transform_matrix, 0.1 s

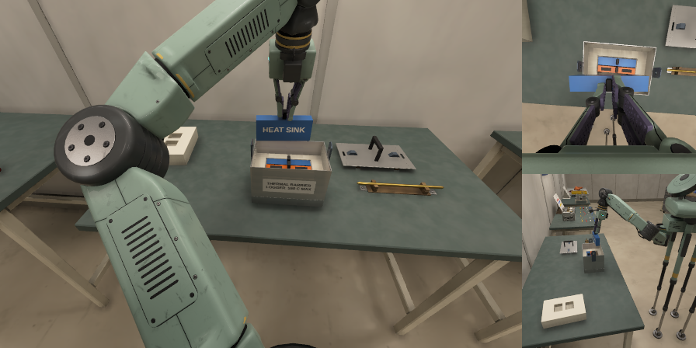R 723 158 296, 24 9 -97, 36 -93 0, 10. Base. Camera 236 31 517, 71 28 -65, 36 -93 0
matrix: 0.903 0.356 0.242 0.723 0.344 -0.935 0.092 0.158 0.259 0.000 -0.966 0.296; gripper: 0.010
base: 0.000 0.000 0.000

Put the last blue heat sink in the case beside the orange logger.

matrix: 0.917 0.315 0.246 0.726 0.304 -0.949 0.082 0.144 0.259 0.000 -0.966 0.241; gripper: 0.000
